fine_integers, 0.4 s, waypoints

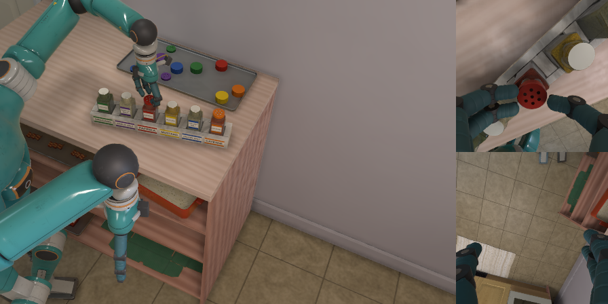R 510 -252 1150, 0 0 -100, 0 100 0, 126, tips 0 -75 146, 12 74 147, -12 74 147. L 446 319 995, 2 -4 -100, 61 -79 4, 31, tips 0 26 130, 12 -23 130, -12 -22 130. Base. Camera 666 -685 1947, 3 65 -76, 100 5 8
50958,-25197,115001,-10,-31412,-9,12610,0,-7490,14558,1151,7364,14674,-1152,7364,14673,44636,31872,99499,29353,9930,44,3144,0,2608,12968,1152,-2281,13047,-1152,-2211,13018,0,0,0

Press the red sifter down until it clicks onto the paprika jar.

50954,-25202,115006,-9,-31414,-11,12610,0,-7487,14559,1152,7360,14675,-1151,7360,14675,44693,31862,100130,29722,10054,43,3926,0,2908,12968,1152,-2781,13047,-1152,-2711,13018,-5,-7,-5
